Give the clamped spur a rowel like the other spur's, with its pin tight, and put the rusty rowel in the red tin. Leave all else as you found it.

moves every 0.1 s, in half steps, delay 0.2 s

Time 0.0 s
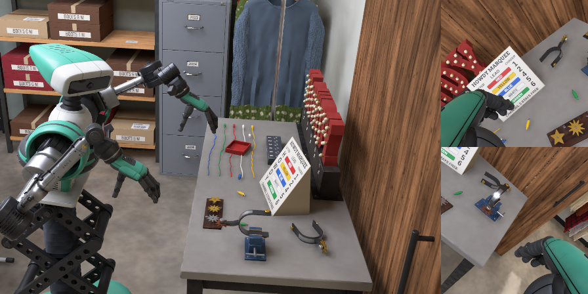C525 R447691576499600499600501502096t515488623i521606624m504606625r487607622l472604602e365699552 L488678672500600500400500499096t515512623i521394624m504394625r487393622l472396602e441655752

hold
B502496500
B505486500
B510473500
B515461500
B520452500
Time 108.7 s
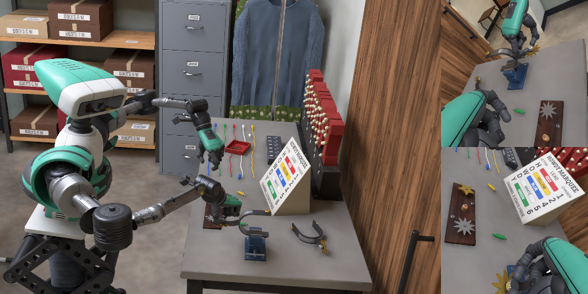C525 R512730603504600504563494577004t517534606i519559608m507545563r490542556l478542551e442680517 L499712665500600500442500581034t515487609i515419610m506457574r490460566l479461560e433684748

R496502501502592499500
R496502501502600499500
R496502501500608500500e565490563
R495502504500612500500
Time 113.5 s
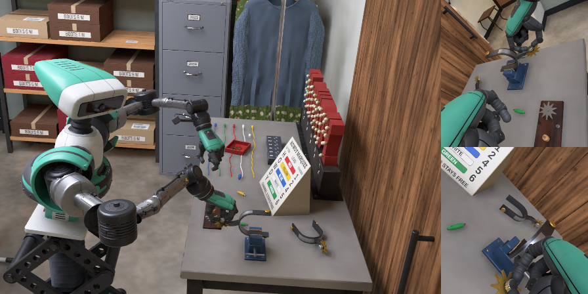C525 R511730602506600501598494516004t517534606i519559608m507545563r490542556l478542551e444678519 L499712665500600500442500581034t515487609i515419610m506457574r490460566l479461560e433684748

R497504505497614500500
R495504507497614500500e563474607
R497504505498596501500t501505498i500495498r500501500e545458598
R498502504497562500500t501500500i500499500r500501500e525466566
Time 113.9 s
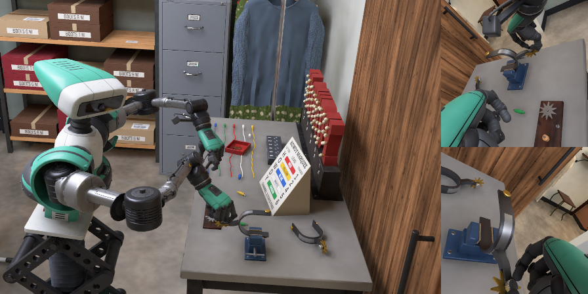C525 R510730602506600497580493440004t517534606i519559608m507545563r490542556l478542551e458677536 L498712665500600500442500581034t515487609i515419610m506457574r490460566l479461560e433684748

R500502503497530500500t502499500i500501500r500499500
Rt502498500i500502500r500499500
Rt501497500i500502500
Rt501496500i500503500
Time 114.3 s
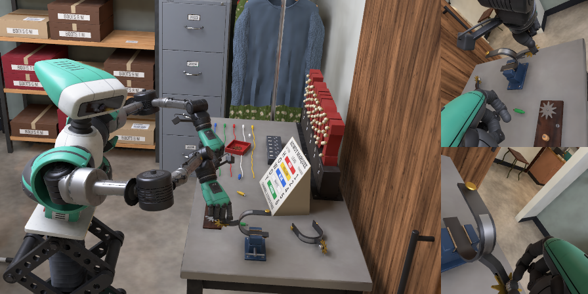C525 R510730603504600494551493414004t517533606i519560607m507545563r490542556l478542551e464671549 L499712665500600500442500581034t515487609i515419610m506457574r490460566l479461560e433684748

Rt500496500i499506500m500499504r500499502l500499501
Ri499505500m500499506r500499506l501498505
R500500500500488500500m500500506r500499505l500498504e493482492
R502500499500446500500m500500506l501498504e476462463
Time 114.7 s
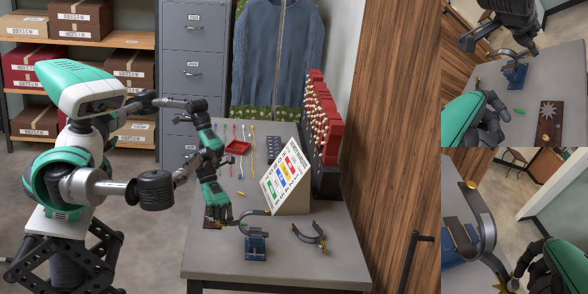C525 R510730603504600493551492414011t517529606i519565607m507544565r490541557l478541551e464671550 L499712665500600500442500581034t515487609i515419610m506457574r490460566l479461560e433684748

R500498497500406500500t500504500i499496500m499500506r500500505l500499505
R499498496500388500500i500495500e442488402
R502498496500386500500l500500503
R502498499500386500500t500502500i500495500m500500501e429514402
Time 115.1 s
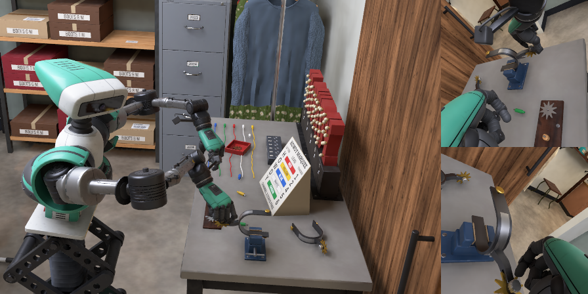C525 R511731603506600496583493445010t517530606i518565608m506543573r490540564l479539558e460667542 L499712665500600500442500581034t515487609i515419610m506457574r490460566l479461560e433684748

R503500500500388500500i500495500
R503500500500396500500t500502500i500495500e441512440 Le500498500
R502500499502404499500i500500499e456500461 Le500496500
R502496499503428497500t500504498i501494497m500500499r500500499l500500499
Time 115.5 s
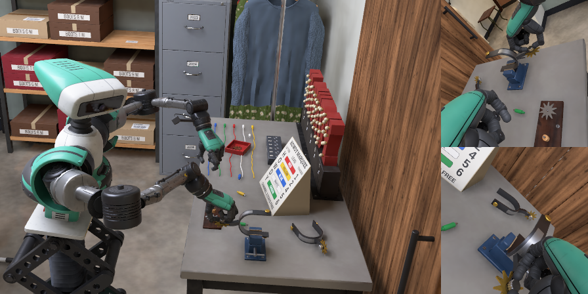C525 R511731603506600501595494531005t517532606i518560608m506543574r490540566l478539560e444669521 L499712665500600500442500581034t515487609i515419610m506457574r490460566l479461560e433684748

R502496499503458497500t502512494i503487492m500500497r500500497l501500497
R500498500503504500500t502518489i504481488e498492501
R499500498501546502500t501516491i503483490m500500497r500500497l501501497
R497500500500572500500m500500497r500500497l501501497
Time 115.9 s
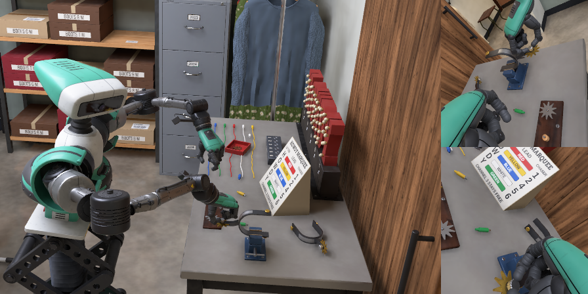C525 R511731603506600504579493561003t518533606i519559608m506543572r490540564l479539558e440669518 L499712665500600500442500581034t515487609i515419610m506457574r490460566l479461560e433683748

R497500500500592500500t503518489i503481488m500500497
R499500498502606499500t505520488i503480487m500500497r500500497l500500498e556476562
R499500498502612499500m500500497l500500498
R497500500500616500500t507520487m500500497r499501497l500500498e569480599
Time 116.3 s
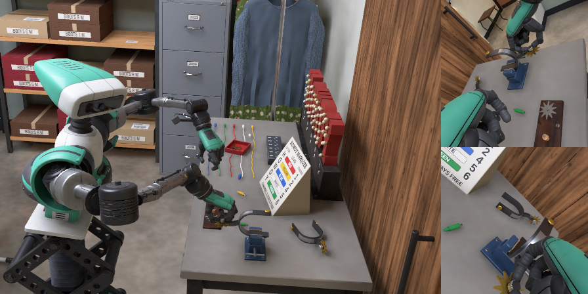C525 R511730603506600501599494510003t514534606i519560608m506543569r491540561l479540555e445666523 L499712665500600500442500581034t515487609i515419610m506457574r490460566l479461560e433683748

R497502503500616500500m500500497l500501498
R495502504500614500500e556504602
R495502504498584501500m500501498r500501498l500501499
R497502505498546501500t510521486l500501499e517498551
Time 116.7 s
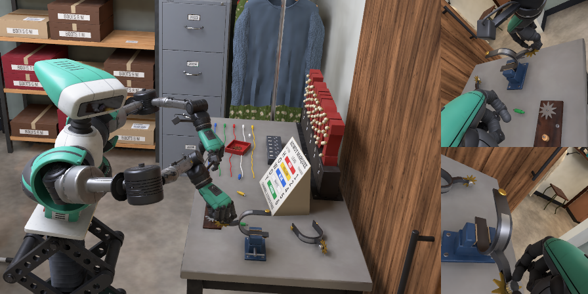C525 R511730602506600496575493434002t512534607i519558607m506543565r490541558l479540552e458663541 L499712665500600500442500581034t515487609i515419610m506457574r490460566l479461560e433683748

R498502504498520501500
Rt512521485i503482489m500501499r500502499
R500502506
hold
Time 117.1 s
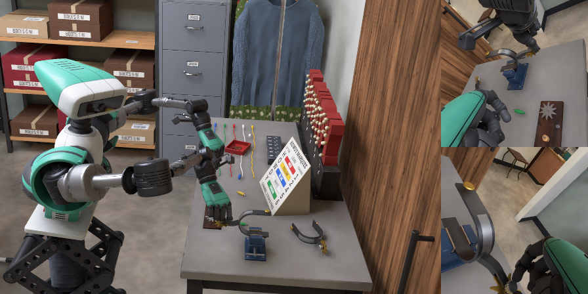C525 R510730602504600494550492414002t510534607i519558607m506544563r490542556l478542551e463662551 L499712665500600500442500581034t515487609i515419610m506457574r490460566l479461560e433683748

Rt510518488i503485492
Rt504508496i501493497
Rt499499500i501500500
Rt500498500i500501500
Rt500497500i500502500
Rt500497500i500502500
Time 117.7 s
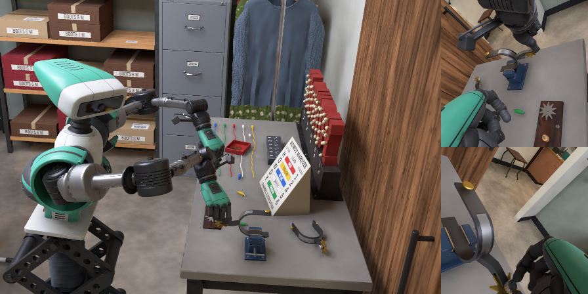C525 R510730602504600494550492414002t511535607i519558607m506545563r490543556l478542551e463662552 L498712665500600500442500581034t515487609i515419610m506457574r490460566l479461560e433683748

Rt500495500i500504500m500500501r500499501
Rt503495500i499507500m500499505r500498503l500499501
Rt504496500i498507501m500499506r500496505l501498505
Rt505498500i499503501m500500506r500498506l500499504
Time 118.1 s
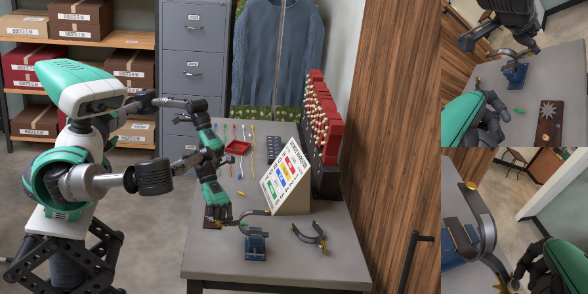C525 R510730603504600494550493414009t511530607i519562607m506545563r490543556l478542551e463663552 L499712665500600500442500581034t515487609i515419610m506457574r490460566l479461560e433683748

R500500500500498500500t504502500i500499501m500499507r500499508l501499507
R502500499500466500500t503505500i501495500
R502500499500426500500i500495500e468484435
R500498497500402500500i500495500
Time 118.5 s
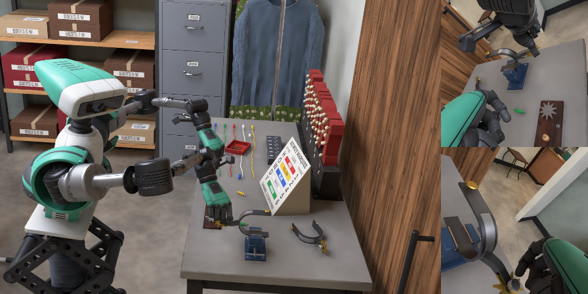C525 R510731603504600494553493415012t517528607i517566608m506544572r490540564l479540558e463663552 L499712665500600500442500581034t515487609i515419610m506457574r490460566l479461560e433683748

R499498496500394500500i501495500
R500500497500394500500t500501500i501495500e438512403
R503500497500396500500t499502500i500499500
R503498500499422498500t500500499i500497499
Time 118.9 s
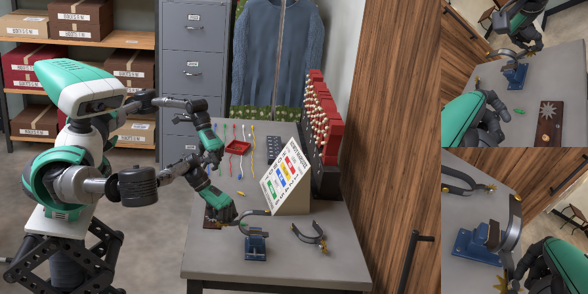C525 R511731603506600498595493470005t518532607i518561608m506543574r490540566l479539559e455662536 L498712665500600500442500581034t515487609i515419610m506457574r490460566l479461560e433683748

R500500500500458497500t501509495i502490494m500500498r500501498l500500498
R498500501502516499500t502516490i504483489m500500497r500500497e507496508
R497500500503568500500t502520489i504481487m500500497r500500497l500500497
R498500501501598502500m500500497r500500497e559478581
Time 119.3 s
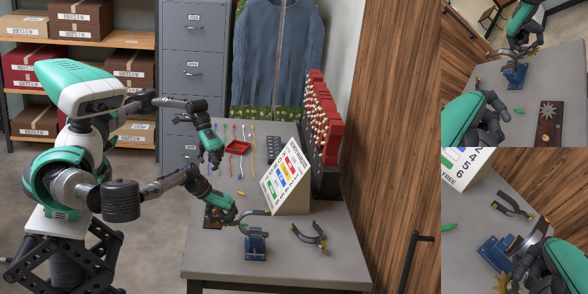C525 R511731603507600501599493513003t518533606i519559608m506543573r490540565l479539558e446665524 L499712665500600500442500581034t515487609i515419610m506457574r490460566l479461560e433683748

R497500503501606502500t505521488i505480487m500500497r500500497l501501498
R496500501500608500500m500500497r500500497l501501498e559494600
R496502501500606500500i504480487m500500497r500500497l500501498
R495502504500580500500
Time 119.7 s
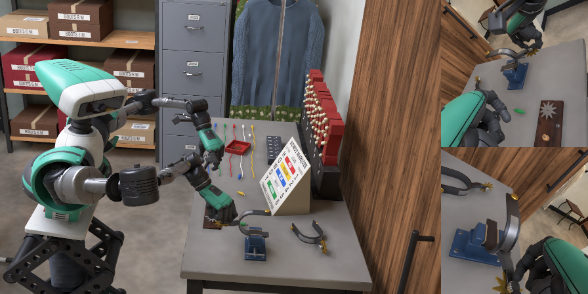C525 R511730603506600497585494448002t513534606i518559608m506543569r490540562l479540556e455661537 L499712665500600500442500581034t515487609i515419610m506457574r490460566l479461560e433683748

R497502505498546501500t509521486m500500497r500501497l500500498e518502543
R498502504498520501500
Ri504481488m500501498l500501498
Rt511521485m500501498r499501498l500501498
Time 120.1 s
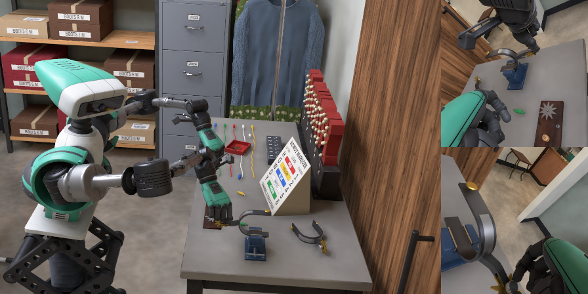C525 R510730602503600494551493415002t511534607i519558607m506543565r491541558l479541553e462662551 L499712665500600500442500581034t515487609i515419610m506457574r490460566l479461560e433683748

hold
R500504506t509518488i503484491m500501499
Rt504508496i501493497r500500501
Rt500499500i499500500m500500501l500500501
R500504506500500500500i499501500m500499501
Rt500497500i500502500
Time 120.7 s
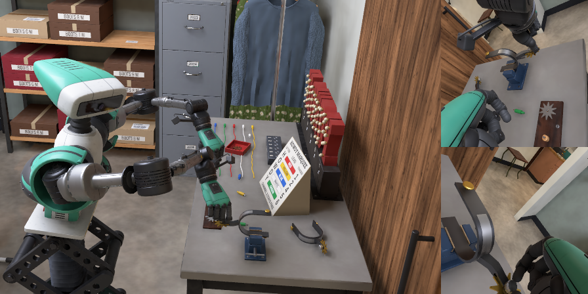C525 R510730602504600494550493414003t512534607i518558607m506545563r490542557l478542551e463662552 L498712665500600500442500581034t515487609i515419610m506457574r490460566l479461560e433683748

Rt500497500i500502500
Rt500495500i499504500m500500501
R501502502t502492500i499510500m500499505r500500503l500500501
Rt504494500i499511501m500500506r500499504l501497503
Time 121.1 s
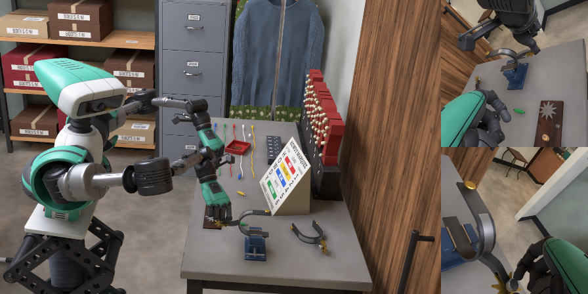C525 R510730603504600494550493414006t512531607i518561607m506544564r490542557l478542552e463662552 L499712665500600500442500581034t515487609i515419610m506457574r490460566l479461560e433683748

Ri499506501m500500506l500499503
Rt503500500i500500501m500500505r500498504
R500488500i500498500m500500504l500500502e494484500
R500474500m500500503r500499503e491470505
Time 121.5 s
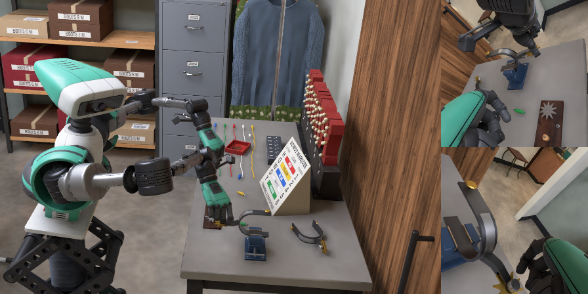C525 R510731603503600494550493414018t515525607i517571608m506543570r490541561l478540555e463662552 L499712665500600500442500581034t515487609i515419610m506457574r490460566l479461560e433683748

R500458500r500500502e487466500
R497446500t500498500i500502500l500500502e487470498
R488440484501490502500t500493500i499507500r500501501e478472474
R479436466501478502500t498487505i498512505r500501501
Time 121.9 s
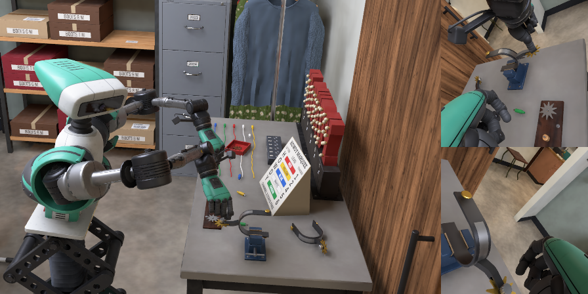C525 R510725603504600494550493414016t517525607i517569608m506543574r490539565l478540557e461658553 L499712665500600500442500581034t515487609i515419610m506457574r490460566l479461560e433683748

R467446449503470503500t498485512i498516514l501500501
R463456442503464503500t499486515i499512516
R464464439503462503500t501490512l501500501
R464466439503462503500t501496506i500503504
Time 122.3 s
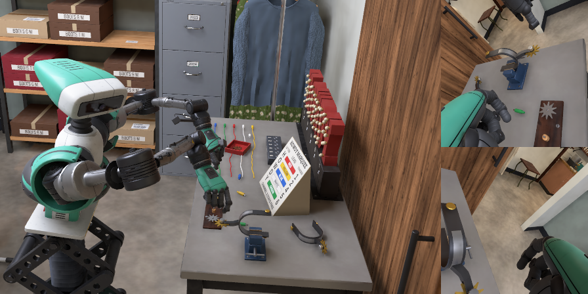C525 R505711593503600496567495426042t515508618i515588621m506543574r490540566l479540559e451652537 L499712665500600500442500581034t515487609i515419610m506457574r490460566l479461560e433683748

R464466439503462503500t501498502i500502501l500499501
R463466442501462504500e417526418
R469470448501468504500t499499500e427526439
R476478460501474504500
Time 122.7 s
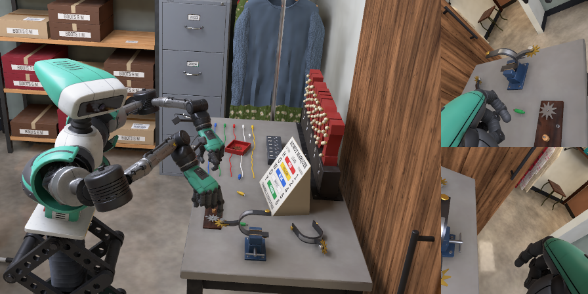C525 R498705582502600499583498444049t516504625i515591625m506543574r490540566l479539559e439655522 L499712665500600500442500581034t515487609i515419610m506457574r490460566l479461560e433683748

R486488478501484502500
hold
hold
hold
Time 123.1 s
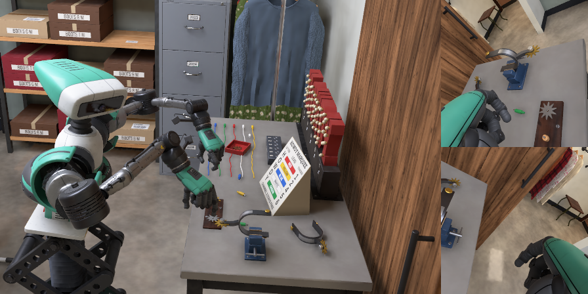C525 R494701575501600500591499458049t515503625i515591625m506543574r490540566l479539560e427661512 L499712665500600500442500581034t515487609i515419610m506457574r490460566l479461560e433683748

hold
hold
hold
hold
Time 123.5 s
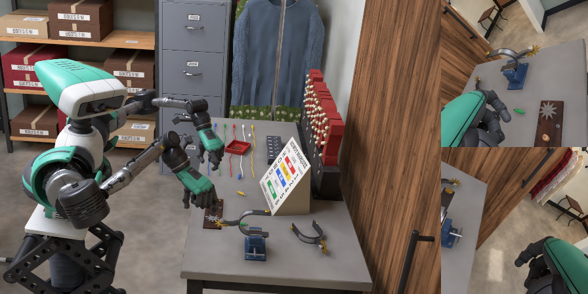C525 R494701576501600500591499458049t515503625i515591625m506543574r490540566l479539560e427661512 L499712665500600500442500581034t515487609i515419610m506457574r490460566l479461560e433683748

hold
hold
hold
hold
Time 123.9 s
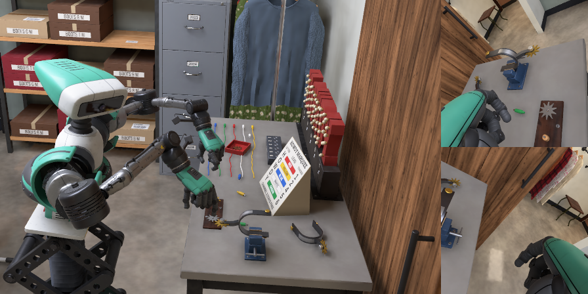C525 R494701576501600500591499458049t515503625i515591625m506543574r490540566l479539560e427661512 L499712665500600500442500581034t515487609i515419610m506457574r490460566l479461560e433683748

hold
hold
hold
hold
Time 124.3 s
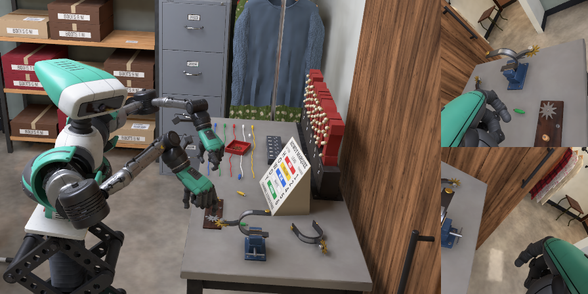C525 R494701576501600500591499458049t515503625i515591625m506543574r490540566l479539560e427661512 L499712665500600500442500581034t515487609i515419610m506457574r490460566l479461560e433683748

done
